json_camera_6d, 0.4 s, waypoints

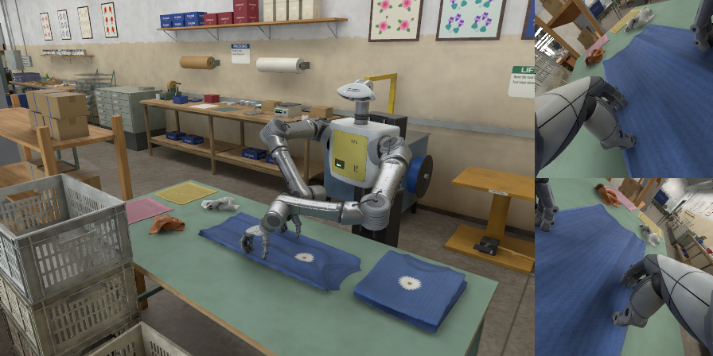R 97 238 1649, -1 94 35, -77 -23 60, 58, tips 13 14 134, 25 88 135, 7 88 135, -11 89 131. L -40 295 1501, -1 94 34, 76 23 -61, 59, tips 12 -13 134, 25 -89 135, 6 -88 135, -11 -89 131. Base. Camera 1600, -1 -94 -33
{"right": {"position": [0.097, 0.238, 1.649], "rotation": [-0.644, 0.264, -0.718, -0.765, -0.230, 0.601], "gripper": 0.058, "thumb": [0.013, 0.014, 0.134], "index": [0.025, 0.088, 0.135], "middle": [0.007, 0.088, 0.135], "ring": [-0.011, 0.089, 0.131]}, "left": {"position": [-0.040, 0.295, 1.501], "rotation": [0.650, -0.256, 0.716, 0.760, 0.231, -0.607], "gripper": 0.059, "thumb": [0.012, -0.013, 0.134], "index": [0.025, -0.089, 0.135], "middle": [0.006, -0.088, 0.135], "ring": [-0.011, -0.089, 0.131]}, "base": [0.000, 0.000, 0.000]}

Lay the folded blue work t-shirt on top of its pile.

{"right": {"position": [0.097, 0.243, 1.651], "rotation": [-0.644, 0.264, -0.718, -0.765, -0.230, 0.602], "gripper": 0.059, "thumb": [0.012, 0.013, 0.134], "index": [0.025, 0.088, 0.135], "middle": [0.007, 0.088, 0.135], "ring": [-0.011, 0.089, 0.132]}, "left": {"position": [-0.040, 0.306, 1.505], "rotation": [0.650, -0.255, 0.716, 0.760, 0.230, -0.608], "gripper": 0.060, "thumb": [0.012, -0.013, 0.134], "index": [0.025, -0.089, 0.135], "middle": [0.006, -0.089, 0.135], "ring": [-0.011, -0.089, 0.131]}, "base": [0.000, 0.000, -0.001]}
